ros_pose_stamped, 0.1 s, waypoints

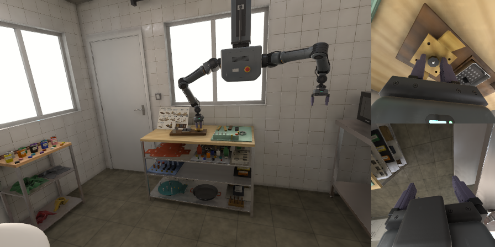R 100 -639 338, 0 0 -100, 0 -100 0, 94. L 178 460 73, 0 0 -100, -59 80 0, 37. Base. Camera -1780 -101 655, 91 33 -25, 33 -94 -7
right_pose: {position: {x: 0.0997, y: -0.6394, z: 0.3376}, orientation: {x: 1.000, y: 0.001, z: 0.000, w: 0.001}}
right_gripper: {position: 0.0940}
left_pose: {position: {x: 0.1782, y: 0.4603, z: 0.0727}, orientation: {x: 0.313, y: -0.950, z: 0.000, w: 0.001}}
left_gripper: {position: 0.0373}
base: {forward: 0.0000, left: 0.0000, turn_left: 0.000}

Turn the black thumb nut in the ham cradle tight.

right_pose: {position: {x: 0.1000, y: -0.6390, z: 0.3375}, orientation: {x: 1.000, y: 0.001, z: 0.000, w: 0.001}}
left_pose: {position: {x: 0.1782, y: 0.4607, z: 0.0733}, orientation: {x: 0.311, y: -0.951, z: -0.001, w: 0.001}}
left_gripper: {position: 0.0003}
base: {forward: 0.0004, left: -0.0006, turn_left: 0.000}
